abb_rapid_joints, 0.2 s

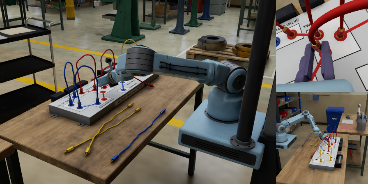R joints -55 72 -67 114 -14 -40 -84, 675 48 102, 82 -21 -53, -24 -97 1, 14. Torso joints 569. Base. Camera -180 1164 685, 46 -79 -42, -86 -50 1
MoveAbsJ [-54.6,72.3,-66.8,114.1,-14.1,-40.1,-84.0], vmax, fine, tool0;
g_MoveTo 14.1;
Set_torso [569.0];
Set_base [0.0,0.0,0.0];

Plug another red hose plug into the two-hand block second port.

MoveAbsJ [-54.6,72.3,-66.8,114.1,-14.2,-40.0,-84.0], vmax, fine, tool0;
g_MoveTo 0.0;
Set_base [-0.1,0.1,0.0];
